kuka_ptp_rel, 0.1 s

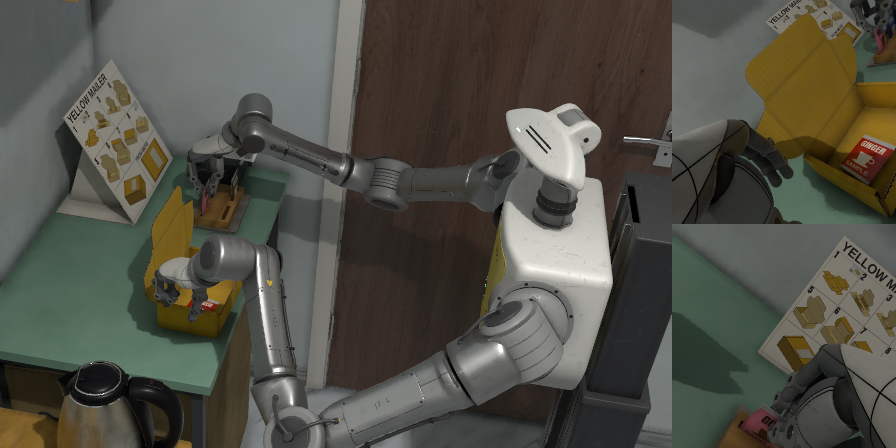R joints 42 40 -12 80 37 -79 14, 777 -426 90, -1 0 -100, 100 1 -1, 2, tips 17 40 135, 26 58 136, 7 59 136, -11 43 71. L joints 51 25 -40 105 33 -83 35, 697 27 126, 8 -4 -100, -88 46 -8, 44, tips 14 -21 134, 25 -81 136, 7 -81 135, -11 -43 72. Torso joints 617. Base. Camera 273 1370 1347, 9 -81 -58, -98 -16 8

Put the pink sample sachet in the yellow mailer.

R: PTP_REL {A1 1.43, A2 0.66, A3 0.36, A4 0.66, A5 0.85, A6 -2.07, A7 0.12}
R: GRIP(0.1)
R: SET_middle({middle_x -0.1, middle_y -1.0, middle_z -0.7})
L: GRIP(43.9)
